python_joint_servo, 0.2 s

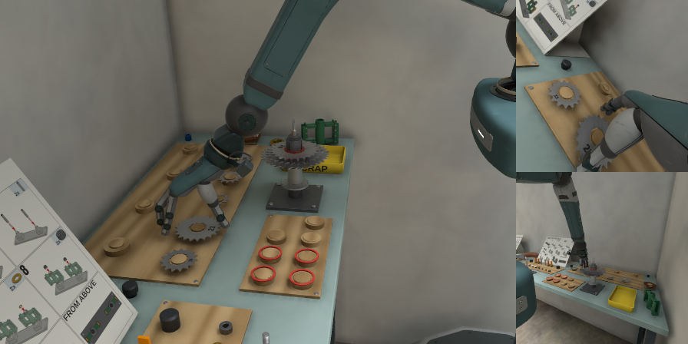R joints -15 53 96 -6 0, 656 181 26, 0 0 -100, 97 26 0, 96, tips 15 -11 123, 24 102 125, 7 104 125. Torso joints 630. Base. Camera 329 951 533, 22 -87 -44, -97 -22 -5
arm.servo_j([-0.270, 0.932, 1.670, -0.107, 0.007])
arm.gripper.move(0.096)
arm.move_thumb(0.015, -0.011, 0.123)
arm.move_index(0.024, 0.102, 0.125)
arm.move_middle(0.007, 0.104, 0.125)
torso.move(0.630)
base.move(0.000, 0.000, 0.000)

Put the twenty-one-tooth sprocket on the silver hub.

arm.servo_j([-0.268, 0.956, 1.653, -0.120, 0.007])
arm.move_thumb(0.015, -0.010, 0.124)
arm.move_index(0.024, 0.104, 0.125)
